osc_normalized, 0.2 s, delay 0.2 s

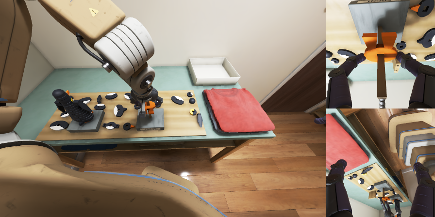R 322 -319 1040, 5 26 -96, -98 18 0, 126, tips 0 -74 146, 0 74 147. L 369 194 927, 35 14 -92, -37 93 0, 57, tips 0 37 146, 0 -36 146. Base. Head 20 52. Camera 97 25 1297, 58 21 -79, 34 -94 0

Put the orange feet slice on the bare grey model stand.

[0.000, 0.000, 0.000, 0.000, 0.000, 0.000, -1.00, 0.000, 0.000, 0.000, 0.000, 0.000, 0.000, -0.003, 0.002, -0.171, 0.000, 0.000, 0.000, 0.34, 0.000, 0.000, 0.000, 0.000, 0.000, 0.000, 0.000, 0.000, 0.000, 0.000, 0.000]
